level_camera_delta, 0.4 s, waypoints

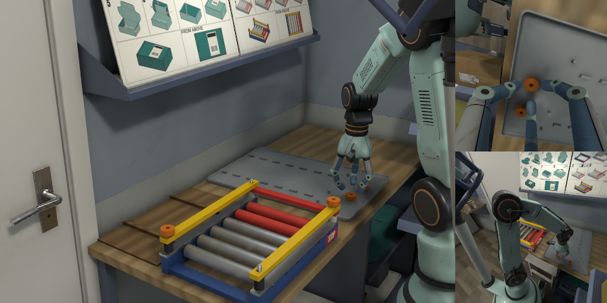R 337 624 1325, 0 100 0, -64 0 77, 39, tips 0 -27 147, 24 14 146, -23 14 147. Base. Camera 1527, 0 37 93, 100 1 0

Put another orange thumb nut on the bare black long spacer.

R500506500501480500499i500500500m500500500
